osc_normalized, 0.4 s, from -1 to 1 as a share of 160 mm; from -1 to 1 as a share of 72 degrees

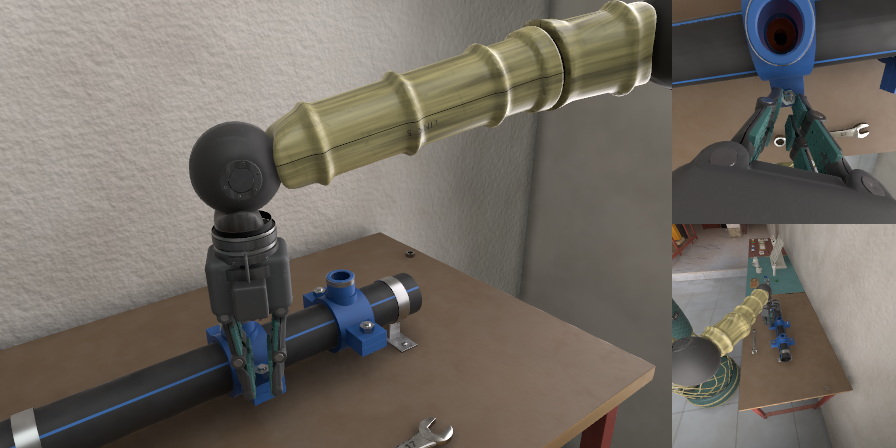R 704 24 94, 0 0 -100, -37 -93 1, 16. Camera 250 182 453, 80 -46 -37, -51 -86 -4

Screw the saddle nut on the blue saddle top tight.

[0.064, 0.058, -0.001, -0.002, 0.001, -0.625, 0.84]
